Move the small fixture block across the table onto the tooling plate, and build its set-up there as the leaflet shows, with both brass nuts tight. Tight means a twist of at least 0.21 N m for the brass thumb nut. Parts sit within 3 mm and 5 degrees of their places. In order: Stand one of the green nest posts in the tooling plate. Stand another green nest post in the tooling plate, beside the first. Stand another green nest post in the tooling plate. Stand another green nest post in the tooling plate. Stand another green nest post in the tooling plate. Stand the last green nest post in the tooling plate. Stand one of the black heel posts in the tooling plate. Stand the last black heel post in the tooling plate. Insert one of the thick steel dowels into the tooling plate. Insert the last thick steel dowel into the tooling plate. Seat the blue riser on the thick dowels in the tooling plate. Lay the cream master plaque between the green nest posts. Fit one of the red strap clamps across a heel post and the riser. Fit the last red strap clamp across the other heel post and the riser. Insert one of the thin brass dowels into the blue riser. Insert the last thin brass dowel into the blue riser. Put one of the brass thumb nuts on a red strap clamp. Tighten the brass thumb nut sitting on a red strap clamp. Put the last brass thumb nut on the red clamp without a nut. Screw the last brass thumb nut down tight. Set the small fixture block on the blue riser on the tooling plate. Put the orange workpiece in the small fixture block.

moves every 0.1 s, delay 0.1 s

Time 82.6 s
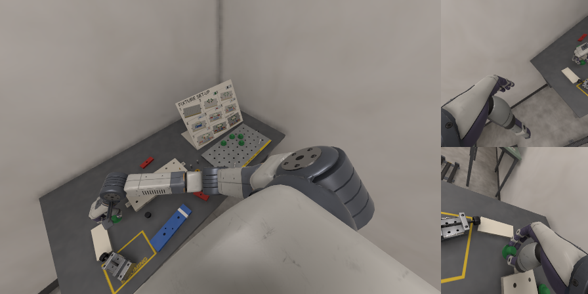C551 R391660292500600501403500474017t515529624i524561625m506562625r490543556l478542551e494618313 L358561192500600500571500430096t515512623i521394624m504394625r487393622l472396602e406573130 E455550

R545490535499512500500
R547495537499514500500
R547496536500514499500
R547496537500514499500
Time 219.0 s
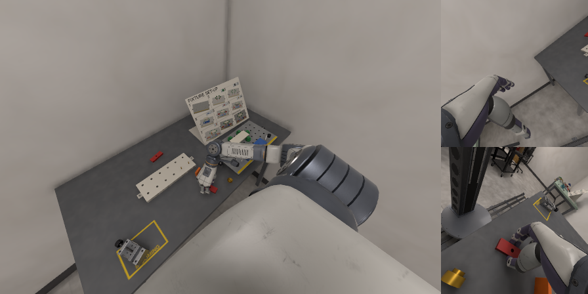C551 R484678333500600501453501412026t515526624i524567626m506568625r490540566l478539560e566610331 L358560192500600500571500430096t515512623i521394624m504394625r487393622l472396602e406573130 E455550

Rt501510497i499493498m500496498r500500497l501500498
Rt501515496i499492498m500495498l501500497
Rr500500497
Rm500494498r500500497l500500497
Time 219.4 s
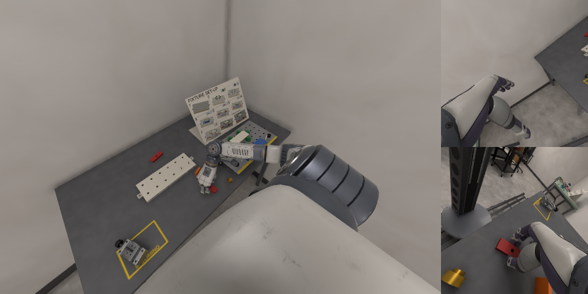C551 R484678333500600501453501412024t515527624i524566625m506566625r490540564l479539558e566610331 L358560192500600500571500430096t515512623i521394624m504394625r487393622l472396602e406573130 E455550

Rr500500497
Rr500500497l500500498
Rr500500497l501501498
hold
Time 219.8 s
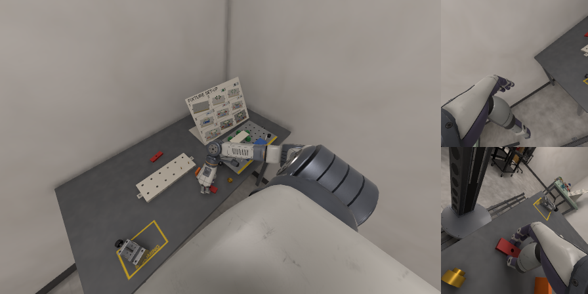C551 R484678333500600501453501412023t515528624i524566625m506566625r490540560l479540555e566610331 L358560192500600500571500430096t515512623i521394624m504394625r487393622l472396602e406573130 E455550

Rr500501498l500501498
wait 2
R500494500r499501498l500501498
R500487500
R500476500
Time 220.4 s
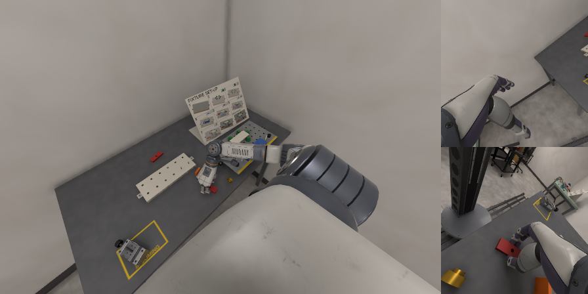C551 R484677333500600501453501412023t515528624i524566625m506566625r490541557l479541552e566609331 L358560192500600500571500430096t515512623i521394624m504394625r487393622l472396602e406573130 E455550

R500467501r500502499
R504458507499504500500
R508457515499508500500
R515468527500513500500
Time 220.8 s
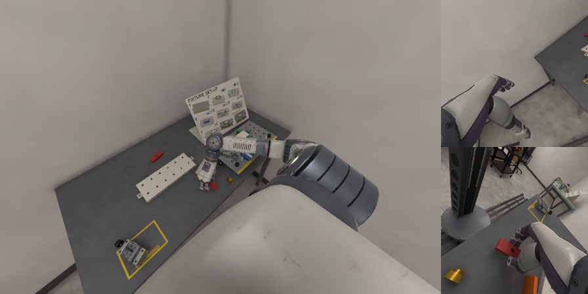C551 R484665334500600500452501412023t515528624i524566625m506566625r490543556l478542551e569605334 L358560192500600500571500430096t515512623i521394624m504394625r487393622l472396602e406573130 E455550

R520483536500517500500
R523493542500520500500
R523496544500521500500
R522496543500521500500
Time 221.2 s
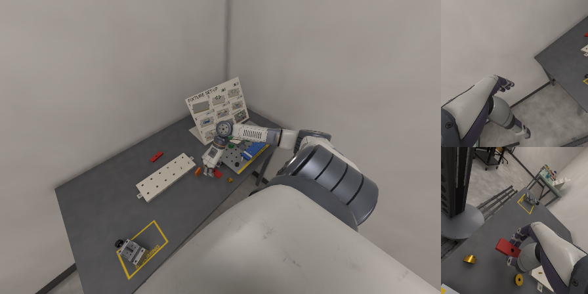C551 R490657345500600500437500422023t515528624i524566625m506566625r490543555l478542551e577596336 L358561192500600500571500430096t515512623i521394624m504394625r487393622l472396602e406573130 E455550

R523496543500521500500
R524496541500521500500
R525497541500521500500
R526497539501521500500
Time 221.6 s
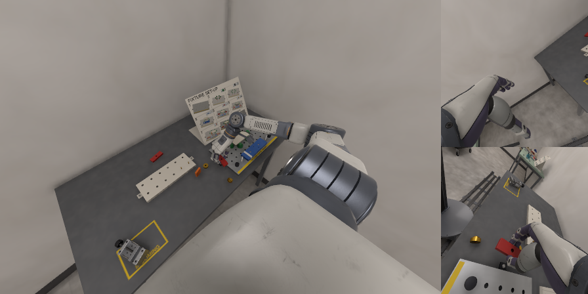C551 R500655364500600500416500446023t515528624i524566625m506566625r490543555l478542551e583590335 L358560192500600500571500430096t515512623i521394624m504394625r487393622l472396602e406573130 E455550

R527497538501521500500e513482499
R529497535500520500500e513482498
R531497534500521500500e512483498
R533498532500520500500e512484496
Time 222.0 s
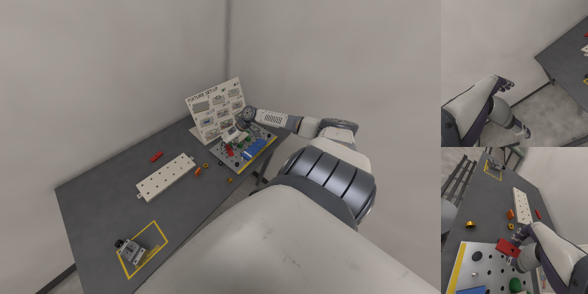C551 R510654379500600500404500472023t515528624i524566625m506566625r490543555l478542551e588584335 L358560192500600500571500430096t515512623i521394624m504394625r487393622l472396602e406573130 E455550

R534498531500520500500
R537498530500521500500
R537498527500521500500
R539498525501521499500
